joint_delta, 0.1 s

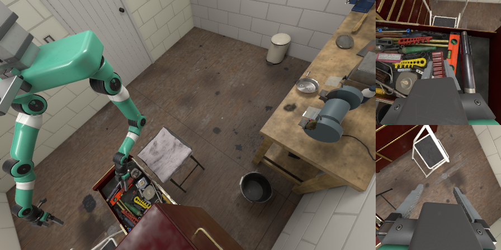R joints 27 58 4 0 -41 -27, 488 -449 169, 31 -16 -94, -3 -99 16, 80. L joints -29 -2 92 4 -53 -8, 346 -9 141, 49 -34 -80, -59 -81 -2, 27. Torso joints 557. Base. Camera 554 589 1106, -50 -12 -86, 13 97 -21

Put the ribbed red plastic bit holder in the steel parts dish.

R500500500499501501500 L499473536499510500495 B500500500
